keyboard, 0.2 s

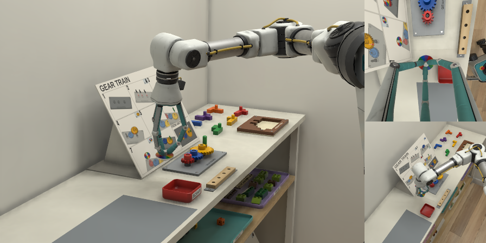R -48 512 1566, -5 99 12, 53 13 -84, 9, tips 0 -9 199, 11 6 199, -10 6 200. Base. Camera 611, 0 26 96, 100 0 0

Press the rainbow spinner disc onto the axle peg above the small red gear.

> d23 w37 i2 q8 j1 x9
